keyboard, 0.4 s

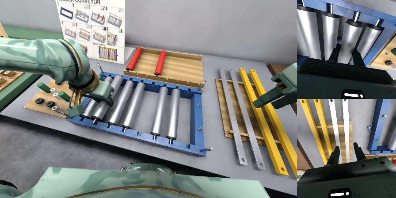R 346 247 143, 0 100 -1, -100 0 6, 43. L -171 338 203, 2 99 11, -97 -1 24, 37. Base. Head 3 57. Camera 403, 0 84 54, 100 0 0

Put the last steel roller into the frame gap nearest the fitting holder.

L> f10 i1 x10
